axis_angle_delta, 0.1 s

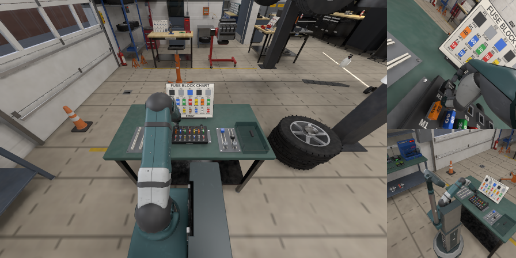R 73 -644 71, 0 0 -100, 0 -100 0, 14, tips 18 27 107, 17 67 108, 7 45 63. Base. Head -90 47. Camera -60 93 817, 0 -69 -73, -100 0 0

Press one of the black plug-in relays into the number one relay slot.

position: 0.0 0.7 1.2; gripper: 2.2; thumb: 0.0 -0.5 0.0; index: -0.1 0.5 0.0; middle: 0.0 -0.1 0.5
